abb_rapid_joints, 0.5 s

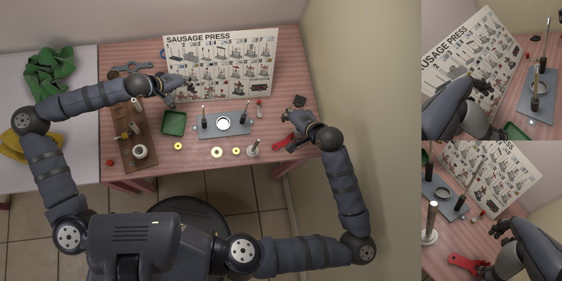R joints 65 79 -50 109 91 -70 0, 500 -360 891, -1 0 -100, 88 48 0, 64, tips 15 7 124, 24 86 125, 7 86 125, -10 40 66, -22 39 60. L joints 106 36 -98 101 91 -53 45, 551 32 905, -14 -21 -97, -88 47 3, 78, tips 15 0 125, 24 -93 126, 6 -93 125, -10 -41 66, -22 -39 59. Torso joints 518. Base. Camera 150 -136 1869, 26 4 -96, 15 -99 0
T_ROB_R: MoveAbsJ [65.4,79.2,-49.9,109.0,91.2,-69.7,-0.1], vmax, fine, tool0;
T_ROB_R: g_MoveTo 63.7;
T_ROB_R: Set_thumb [15.0,7.4,124.4];
T_ROB_R: Set_index [23.9,85.9,125.3];
T_ROB_R: Set_middle [6.5,86.2,125.4];
T_ROB_R: Set_ring [-9.8,40.1,66.1];
T_ROB_R: Set_little [-21.5,38.7,59.8];
T_ROB_L: MoveAbsJ [105.8,36.4,-97.8,100.8,90.5,-53.0,44.7], vmax, fine, tool0;
T_ROB_L: g_MoveTo 78.2;
T_ROB_L: Set_thumb [15.0,0.1,124.8];
T_ROB_L: Set_index [23.7,-93.3,125.5];
T_ROB_L: Set_middle [6.4,-93.0,125.3];
T_ROB_L: Set_ring [-9.9,-40.7,65.7];
T_ROB_L: Set_little [-21.5,-38.7,59.4];
Set_torso [518.1];
Set_base [0.0,0.0,0.0];

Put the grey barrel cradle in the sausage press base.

T_ROB_R: MoveAbsJ [65.5,79.2,-49.9,109.0,91.1,-69.9,0.0], vmax, fine, tool0;
T_ROB_R: Set_thumb [15.2,6.7,124.4];
T_ROB_R: Set_index [23.8,86.0,125.3];
T_ROB_R: Set_middle [6.5,86.9,125.4];
T_ROB_R: Set_ring [-9.9,40.1,66.1];
T_ROB_R: Set_little [-21.3,38.6,59.8];
T_ROB_L: MoveAbsJ [111.4,41.7,-102.0,96.0,85.8,-60.0,44.8], vmax, fine, tool0;
T_ROB_L: g_MoveTo 77.9;
T_ROB_L: Set_thumb [15.1,0.7,124.8];
T_ROB_L: Set_index [23.7,-93.5,125.5];
T_ROB_L: Set_middle [6.3,-93.2,125.3];
T_ROB_L: Set_ring [-9.9,-40.8,65.0];
T_ROB_L: Set_little [-20.9,-39.4,59.6];
